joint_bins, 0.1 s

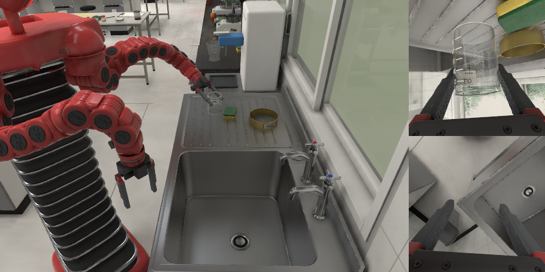R joints 28 36 -33 5 20 -40 46, 591 55 1108, 0 0 -100, 0 100 0, 80. L joints 127 37 -18 -13 73 -26 -121, 221 730 1024, 84 5 -55, -6 100 1, 66. Torso joints 715. Camera 1174 -209 1732, -61 55 -57, 68 73 -3

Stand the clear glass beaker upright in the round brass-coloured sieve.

127 128 128 128 128 128 128 255 127 126 124 131 133 133 142 193 128
